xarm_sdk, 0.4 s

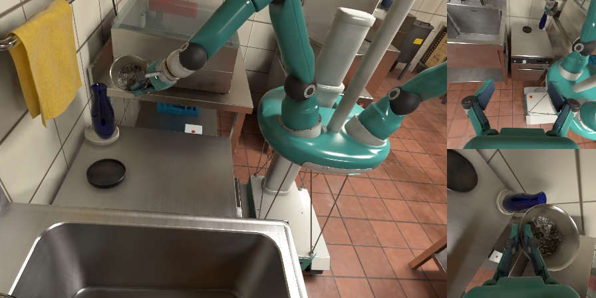R 134 -725 237, -27 -67 -69, -52 -50 69, 7. L 452 79 424, -11 -84 -54, -99 8 8, 96. Camera 898 -575 710, -74 15 -66, 4 98 17
right.set_servo_cartesian([134.0, -725.1, 237.0, 135.1, -12.2, -34.1])
right.set_gripper_position(66)
left.set_servo_cartesian([452.5, 79.1, 424.2, 171.6, -57.1, -87.4])
left.set_gripper_position(850)

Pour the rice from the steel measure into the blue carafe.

right.set_servo_cartesian([83.7, -801.5, 250.0, 129.7, -5.2, -29.3])
right.set_gripper_position(0)
left.set_servo_cartesian([452.7, 79.3, 424.1, 171.6, -57.1, -87.5])
